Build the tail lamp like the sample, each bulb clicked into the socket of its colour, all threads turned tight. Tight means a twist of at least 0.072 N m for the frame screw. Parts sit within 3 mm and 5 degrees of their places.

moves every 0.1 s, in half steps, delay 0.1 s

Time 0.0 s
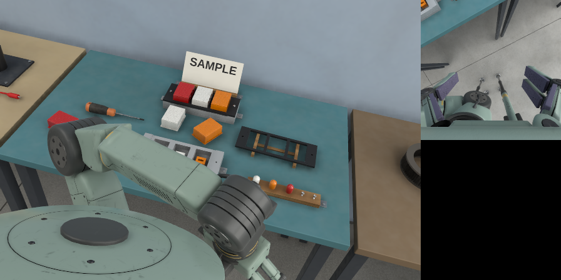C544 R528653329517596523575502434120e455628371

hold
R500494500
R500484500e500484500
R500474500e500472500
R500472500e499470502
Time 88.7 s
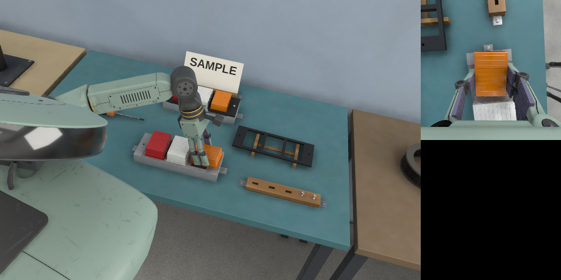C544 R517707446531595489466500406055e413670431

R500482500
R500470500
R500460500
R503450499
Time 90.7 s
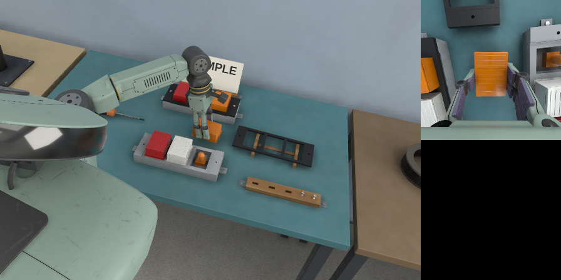C544 R518711479521598492465500406055e429669438

hold
R498506499
R498512499
R498516499499500497500
R500514500
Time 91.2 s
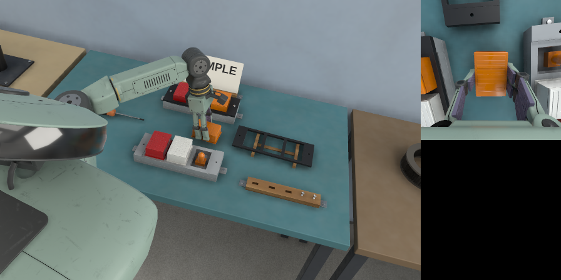C544 R518713479521598492465500406055e429669438

hold
hold
R500504500500500500540
R500504500500500500540
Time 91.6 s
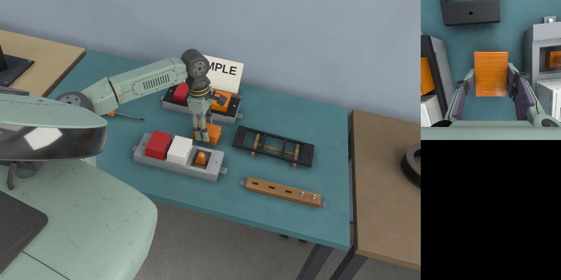C544 R518714479521597492465500406055e429670438

R500502500500500500540
R500500500500500500536
hold
hold
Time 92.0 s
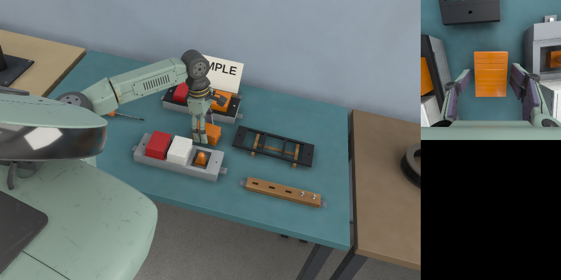C544 R518715479521597492465500406083e429671438

hold
hold
R499498502
R497490501
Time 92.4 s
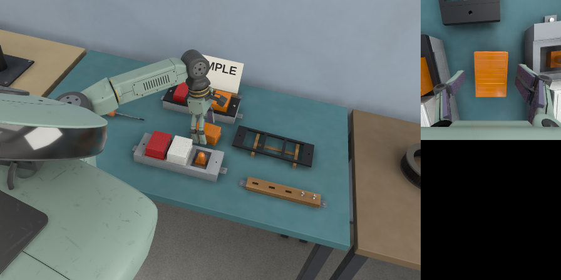C544 R518715479521597492465500406098e429671438

R495478502
R492462503
R490454504500496500500
R492462499502486501500
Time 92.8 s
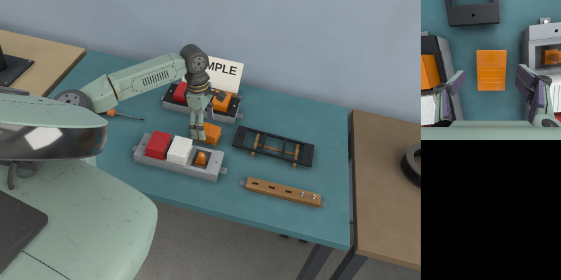C544 R517709479521597492465500406098e428669437

R497476497501472503500
R500486494502454505500
R501488492502436505500
R500488489505428504500
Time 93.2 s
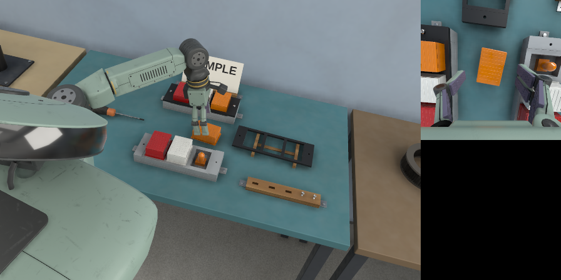C544 R516704479520598498489501401098e427664436

R502488490506424502500
R502492490505424498500
R503494488506424496500
R502496490507426494500
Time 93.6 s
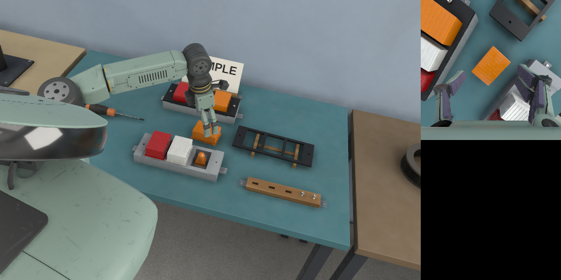C544 R516702476517598512542504409098e424656433

R503496493506426491500
R503498493507426488500
R503502493508428486500e497494497
R504508495507442488500e498520506
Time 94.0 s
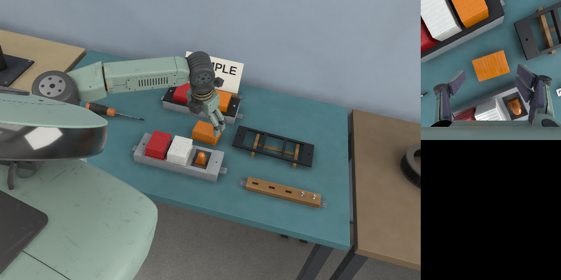C544 R517702475514596525582504443098e423650431

R504514500504458491500e501524509
R503518503502478494500
R502520505
hold
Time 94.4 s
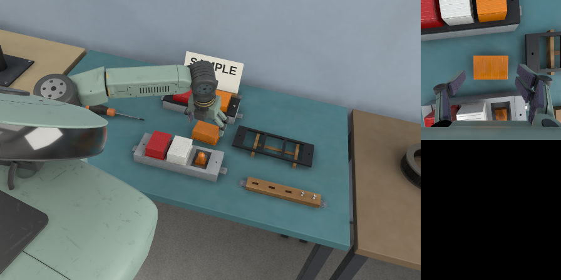C544 R517705475512594531594500465098e423653432

R502506501500500500500
hold
R500500500
hold
R501508503
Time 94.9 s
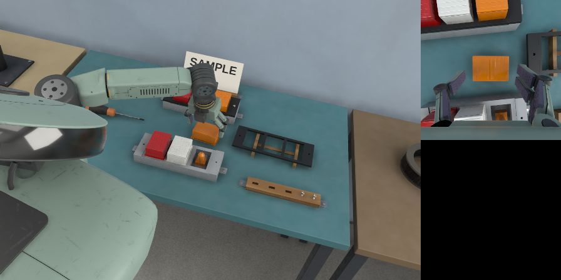C544 R518706475512594532594500465098e423654432

R502518505
R503532510
R503538514
R504534512
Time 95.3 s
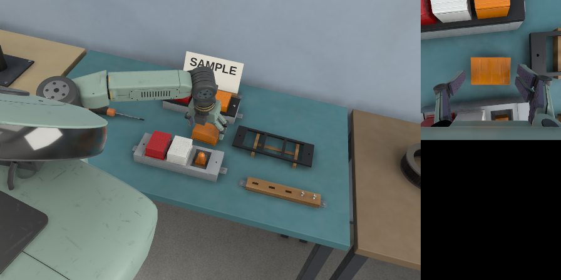C544 R518710476512594531594500465098e424655433

R503526508502500501500
R500512504
hold
R500500500
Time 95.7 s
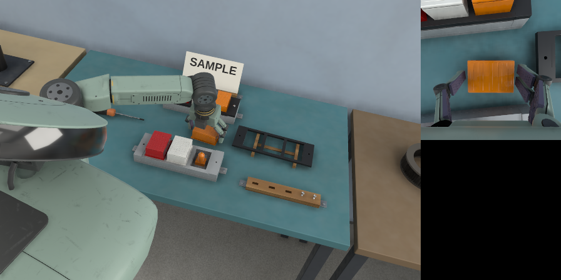C544 R518715478512594532594500465098e424658434

hold
hold
hold
R500500500500500500477
hold
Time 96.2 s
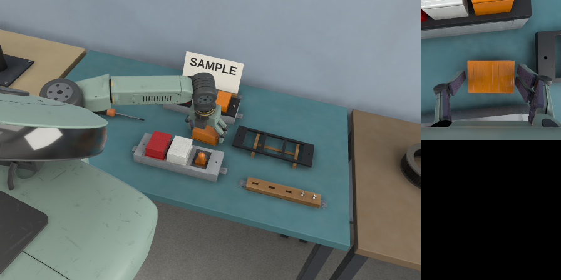C544 R519715478512594532594500465098e424658434

hold
hold
hold
hold
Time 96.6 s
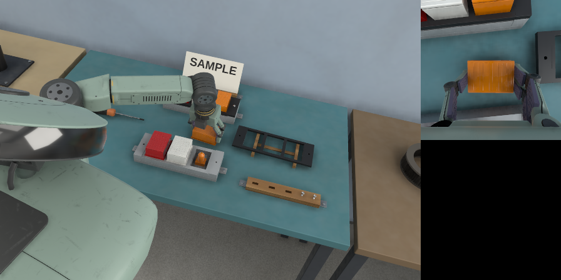C544 R519715478512594532594500465080e424658434

hold
R500500500500500500496
R500494500
R500486500
R499470497500504500500
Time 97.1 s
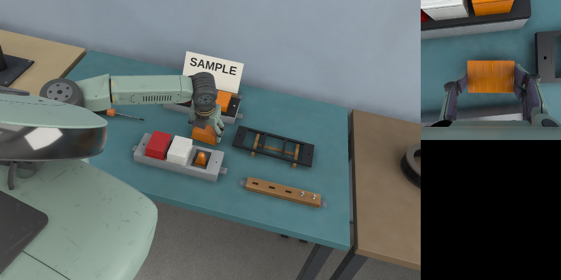C544 R519714478512594532594500465079e424658434

R498454493499510502500
R497440481498526506500
R494436465496546509500
R493442452496562511500
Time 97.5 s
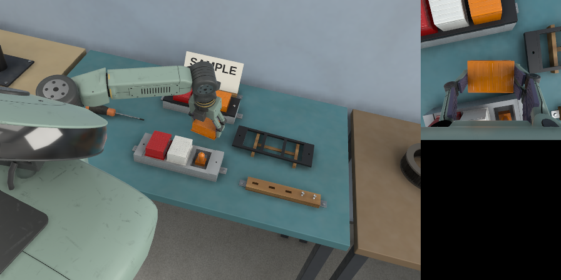C544 R518704475513595530589502454079e424654432

R492454445494572509500
R492468445493574506500
R492476445494574504500
R492480443495576502500
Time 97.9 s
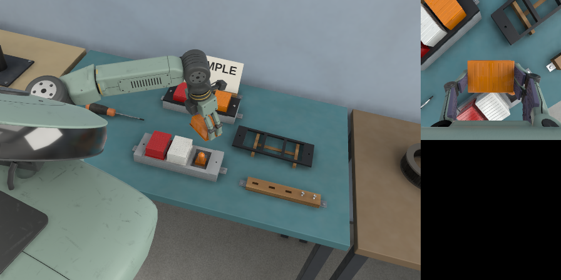C544 R516695464520596518555504417079e419653430

R492486443494576498500
R494492446494576493500
R493498448495572491500e484558507
R494504455496562490500e489556506
